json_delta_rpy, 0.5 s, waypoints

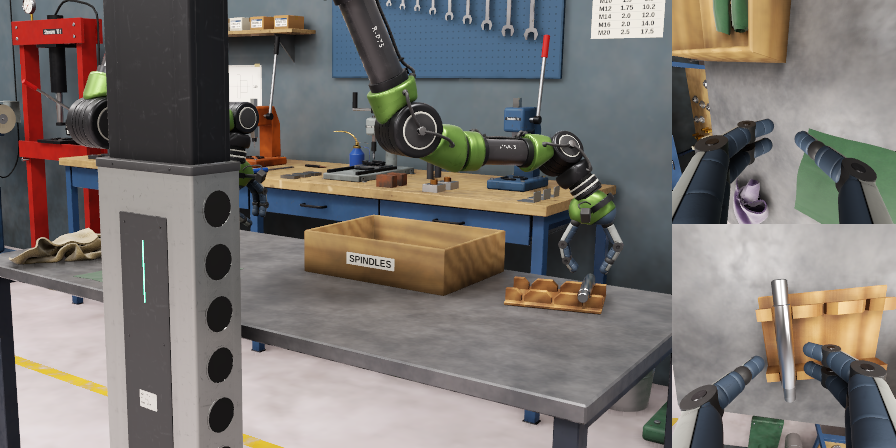R 518 -540 82, 0 0 -100, -28 96 0, 42, tips 0 -30 146, 12 29 146, -12 29 147. L 315 195 135, 48 0 -88, -88 0 -48, 23, tips 0 20 146, 12 -19 147, -12 -20 146. Base. Camera -1127 -1137 458, 79 59 -17, 60 -80 0

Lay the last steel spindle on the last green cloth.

{"right": {"position": {"x": 1.0, "y": 0.5, "z": -43.5}, "thumb": {"thumb_x": 0.0, "thumb_y": 0.4, "thumb_z": 0.0}, "index": {"index_x": 0.0, "index_y": 0.1, "index_z": -0.1}, "middle": {"middle_x": 0.0, "middle_y": 0.1, "middle_z": -0.1}}, "left": {"grip": 0.19, "thumb": {"thumb_x": 0.0, "thumb_y": -0.1, "thumb_z": 0.0}, "index": {"index_x": 0.0, "index_y": -0.1, "index_z": 0.2}, "middle": {"middle_x": 0.0, "middle_y": 0.3, "middle_z": 0.8}}, "base": {"forward": 0.0, "left": 0.2, "turn_left": 0.0}}
